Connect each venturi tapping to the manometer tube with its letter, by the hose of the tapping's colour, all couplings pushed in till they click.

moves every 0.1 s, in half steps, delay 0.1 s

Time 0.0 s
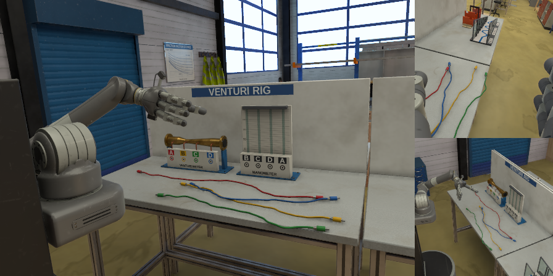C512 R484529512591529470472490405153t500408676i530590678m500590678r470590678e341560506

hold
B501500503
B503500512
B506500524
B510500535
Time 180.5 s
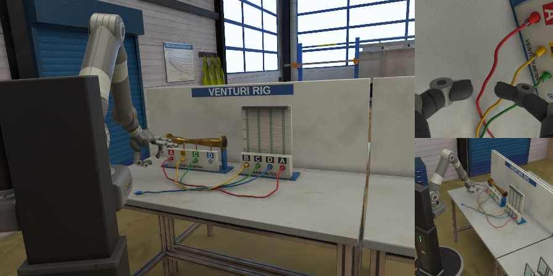C512 R429596611526587541575455549027t500474658i530625657m500524661r470622660e420458522

R501504441492470516500
R501504445493472514500
R501506455494476513500
R501506462495480511500
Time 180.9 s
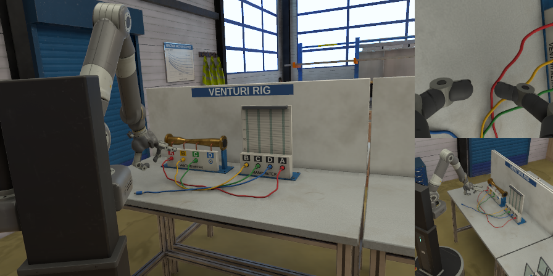C512 R429597599508591541566464566027t500474658i530625657m500524661r470622660e429454512

R502506468495482511500
R501506469495482511500
R501506469496482509500
R500506468494482508500e573520470
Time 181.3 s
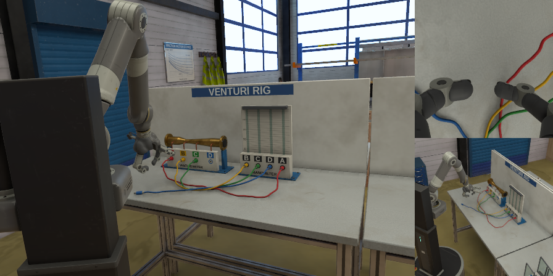C512 R428598591496592538558471576027t500474658i530625657m500524661r470622660e444456505

R500508468493482510500e580526467
R501508467495480511500e592536461
R502510461494476513500e606552451
R502510458493472514500e612566445
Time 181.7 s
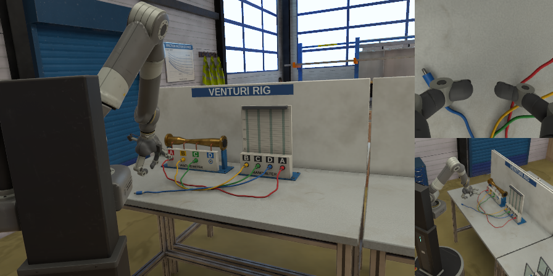C512 R428599583484593532547478586027t500474658i530625657m500524661r470622660e463463497

R500512457493470517500e612580445
R501514460493468517500e604588450
R501516462492466516500e590592459
R501516467492466516500
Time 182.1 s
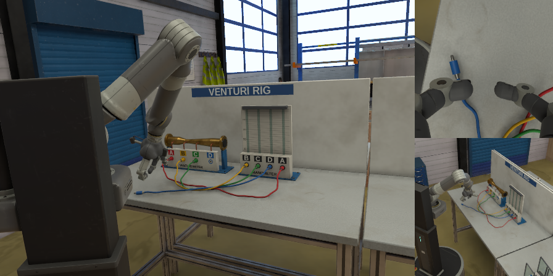C512 R428602574466591522526487596027t500474658i530625657m500524661r470622660e485482486

R500516471493470514500e564594476
R501518477494474513500e553590483
R501524481494482508500e541578489
R499524487497492505500e527560492
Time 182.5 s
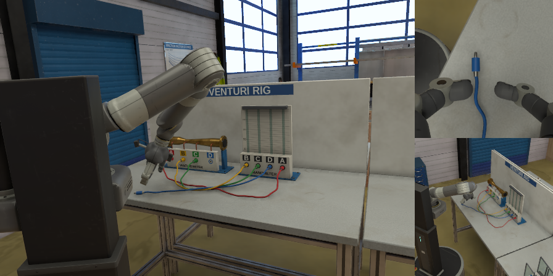C512 R428606568454588510508493599027t500474658i530625657m500524661r470622660e497501481

R499514494e513534499
R501504498498500499500
hold
hold
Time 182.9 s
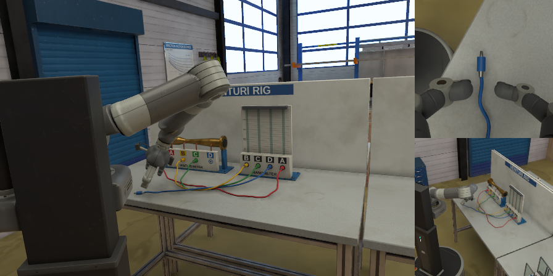C512 R428608567454588508507494600027t500474658i530625657m500524661r470622660e498505481

R487514501500498500500
R479530503500496500500t500504500m500495500r500503497
R476540503t500505500
R482540502m500494500
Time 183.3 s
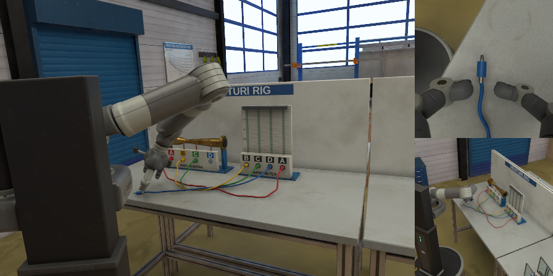C512 R424614568453588507505494600021t500476658i530625657m500521661r470621660e499508485

R488532499t500504500m500494500
R496522499t500503500m500494500
R500510500t500503500m500494500
R500506500t500504500m500494500
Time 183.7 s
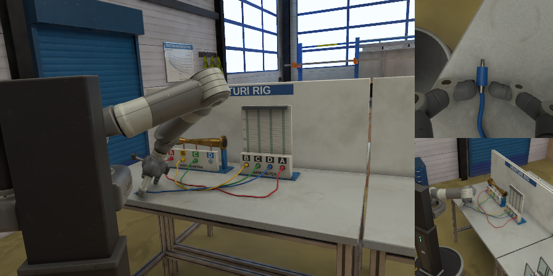C512 R423618568454588509505493600011t500480658i530625657m500514661r470622659e499510487

Rt500504500m500494500
Rt500499500m500499499
Rt500501498i500498502m500495496r500501499
Rt500502498i500495504m500494496r500499500
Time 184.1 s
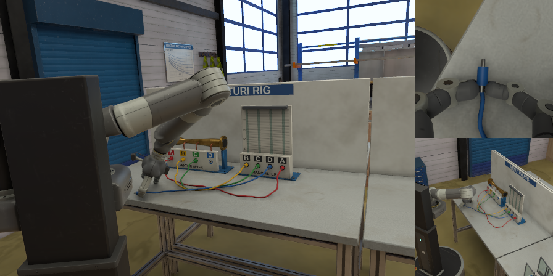C512 R423618568454588509505493600008t500481658i530624657m500512660r470622659e499510487

Rt500504499i500494505m500493497r500499501
Rt500505499i500494505m500493497r500498501
R500502500t500505498i500495504m500492496r500498502
R500498500t500506498i500496503m500491496
